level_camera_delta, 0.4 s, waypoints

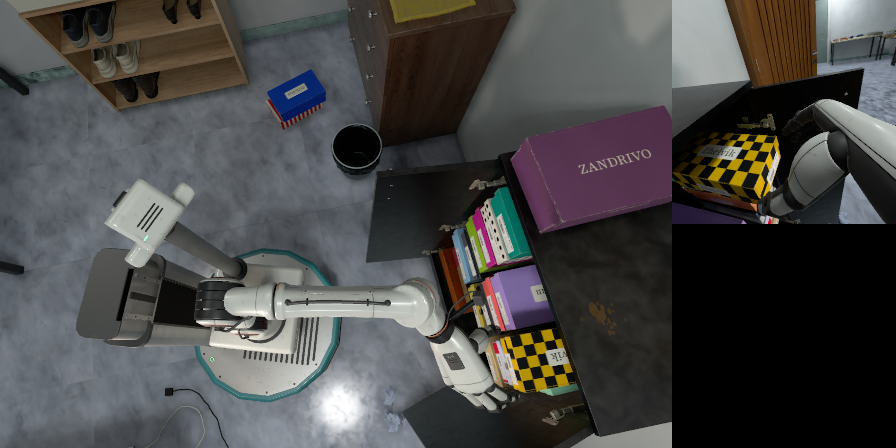R 331 980 -42, 71 70 2, 12 -9 -99, 116, tips 22 -4 177, 30 134 178, 6 131 178, -18 131 173, -39 139 150. Base. Camera 1987, -5 96 29, 100 5 0

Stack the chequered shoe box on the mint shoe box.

R492512503511500486463t500520500i500481500m500480500r500480500l500486505
